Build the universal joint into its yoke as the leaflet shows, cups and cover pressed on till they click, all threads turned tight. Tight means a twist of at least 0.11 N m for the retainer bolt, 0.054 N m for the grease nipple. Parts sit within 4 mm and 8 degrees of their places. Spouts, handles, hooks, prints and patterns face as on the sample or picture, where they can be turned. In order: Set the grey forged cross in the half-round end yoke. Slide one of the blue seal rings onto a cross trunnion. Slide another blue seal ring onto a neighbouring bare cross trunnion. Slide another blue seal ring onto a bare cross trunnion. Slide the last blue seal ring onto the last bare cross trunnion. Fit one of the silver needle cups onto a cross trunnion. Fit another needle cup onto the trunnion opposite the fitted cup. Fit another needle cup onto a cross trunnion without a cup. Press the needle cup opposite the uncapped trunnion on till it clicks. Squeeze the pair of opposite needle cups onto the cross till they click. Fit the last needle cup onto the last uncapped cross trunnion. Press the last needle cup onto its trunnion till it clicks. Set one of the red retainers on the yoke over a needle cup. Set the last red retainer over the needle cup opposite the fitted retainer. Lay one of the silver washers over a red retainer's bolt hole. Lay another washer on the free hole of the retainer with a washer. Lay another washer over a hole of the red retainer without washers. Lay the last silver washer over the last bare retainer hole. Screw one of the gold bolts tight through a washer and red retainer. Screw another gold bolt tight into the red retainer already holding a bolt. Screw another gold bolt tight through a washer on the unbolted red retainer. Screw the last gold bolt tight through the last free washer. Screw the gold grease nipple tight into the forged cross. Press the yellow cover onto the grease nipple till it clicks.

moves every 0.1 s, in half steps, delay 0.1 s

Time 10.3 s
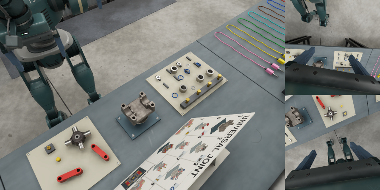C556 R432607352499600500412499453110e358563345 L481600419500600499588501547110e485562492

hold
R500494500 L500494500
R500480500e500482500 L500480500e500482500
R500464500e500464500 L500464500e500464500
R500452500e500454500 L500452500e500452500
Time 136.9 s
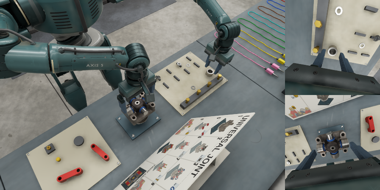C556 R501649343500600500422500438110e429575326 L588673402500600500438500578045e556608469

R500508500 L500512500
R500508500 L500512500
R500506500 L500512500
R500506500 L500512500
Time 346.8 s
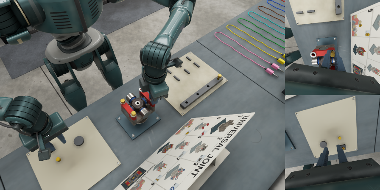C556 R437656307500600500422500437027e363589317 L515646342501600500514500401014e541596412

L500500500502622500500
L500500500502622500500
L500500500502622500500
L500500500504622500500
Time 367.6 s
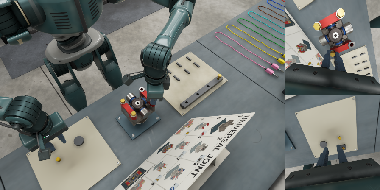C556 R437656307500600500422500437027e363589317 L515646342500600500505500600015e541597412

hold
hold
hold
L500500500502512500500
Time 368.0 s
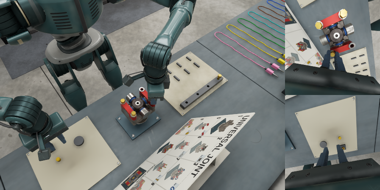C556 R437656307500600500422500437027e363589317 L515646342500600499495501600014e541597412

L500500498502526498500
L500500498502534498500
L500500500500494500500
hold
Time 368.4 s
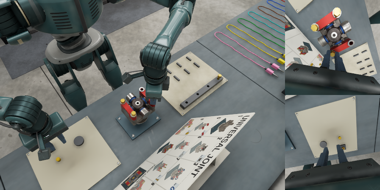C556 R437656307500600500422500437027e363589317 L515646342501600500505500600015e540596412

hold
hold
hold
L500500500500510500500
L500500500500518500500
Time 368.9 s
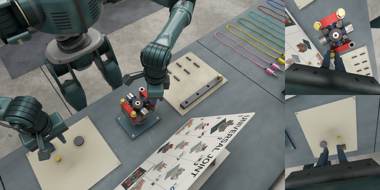C556 R437656307500600500422500437027e363589317 L515646342500600500500500600014e541597412

L500500500500516500500
hold
hold
L500500500500502500510
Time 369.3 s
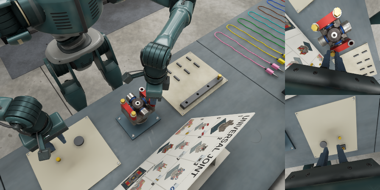C556 R437656307500600500422500437027e363589317 L515646342500600500508500600015e541597412

L500500500500502500509
hold
hold
hold
hold
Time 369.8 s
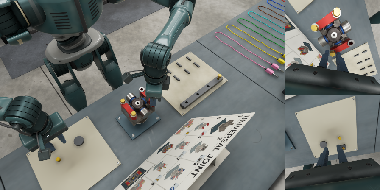C556 R437656307500600500422500437027e363589317 L515646342500600500509500600024e541597412

L500488500
L504476502500500500503
L525470516500498500500
L552474531500494500500
L573490545500492502500
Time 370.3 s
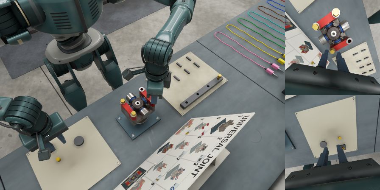C556 R436656306500600500422500437027e363589317 L518642344500600500508500600027e543594416

L585506551502494502500
L589520556502494500500
L589526554500492500500
L587530553500492500500
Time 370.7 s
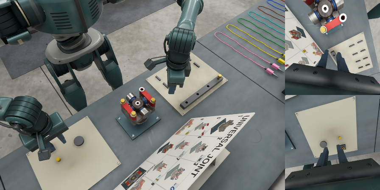C556 R437656307500600500422500437027e363589317 L536643355500600500503500600027e551596430

L587532553500494500500
L585536551502494500500
L585536551500492500500
L585536551500492500500
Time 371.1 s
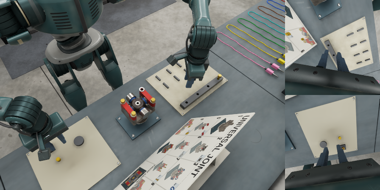C556 R437656307500600500422500437027e363589317 L552649364500600500499500600027e554599439

L587536551500492500500
L587536551500494500500
L585536551500494500500
L585534551500492500500
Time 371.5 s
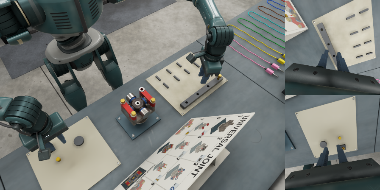C556 R437656307500600500422500437027e363589317 L572658377499600500493500600027e557603451

L585532551502492498500
L581526547500494498500
L571520543500494500500
L552510531
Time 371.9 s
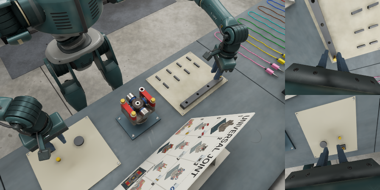C556 R437656307500600500422500437027e363589317 L589664387499600500488500599027e557604455

L533504520
L515502509
L504500502500498498500
hold
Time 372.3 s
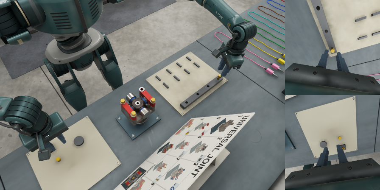C556 R437656307500600500422500437027e363589317 L595665391499600500487500599027e557605455

hold
hold
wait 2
L502510500
L502518500500498502500
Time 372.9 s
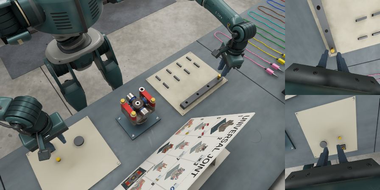C556 R437656307500600500422500437027e363589317 L595665391500600500486500599027e557605455

L500526500
L498526500
L500524500498500500500
L500518500
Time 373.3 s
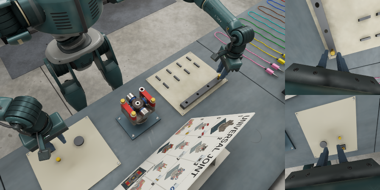C556 R437656307500600500422500437027e363589317 L595671391499600500485500599027e557607455

L500512500
hold
L500500500
L500498500500500500482
hold
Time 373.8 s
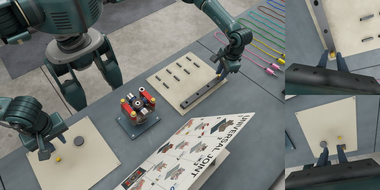C556 R437656307500600500422500437027e363589317 L595672391499600499485501599027e557608455

hold
L500500500
hold
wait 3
L500486500
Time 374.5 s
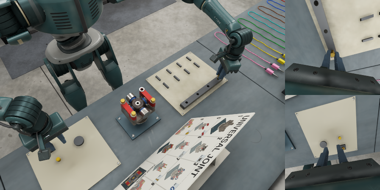C556 R437656307500600500422500437027e363589317 L595672391499600499485501599014e557607455

L500470500
L500448500
L494436500500494500500
L469434488500470500500e504468506
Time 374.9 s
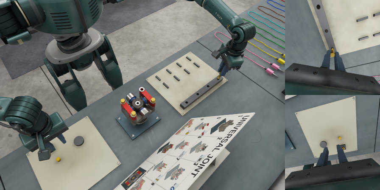C556 R437656307500600500422500437027e363589317 L594663391499600499484501599014e557604456

L437444476502442500500
L416448467502424500500
L410448464500416500500
L408448462500414500500
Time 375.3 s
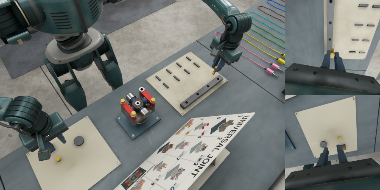C556 R437656307500600500422500437027e363589317 L579651385500600499439500580014e557599457

L406452462500414500500
L404454462500414500500
L406454464500414500500
L406456462500414500500
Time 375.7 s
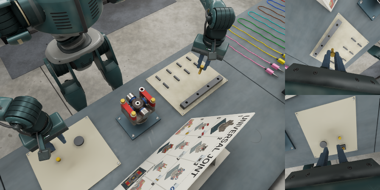C556 R437656307500600500422500437027e363589317 L560641377500600499405500531014e557596451

L404460462500414500500e491474453
L402464460500414500500e489474451
L400466460498414500500
L398472460498414500500
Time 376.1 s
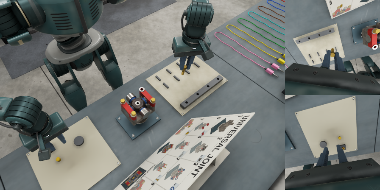C556 R437656307500600500422500437027e363589317 L542634369500600500402500478014e555593444

L398478460500414500500
L398488460500414500500
L398498460498416498500
L408512462498420498500
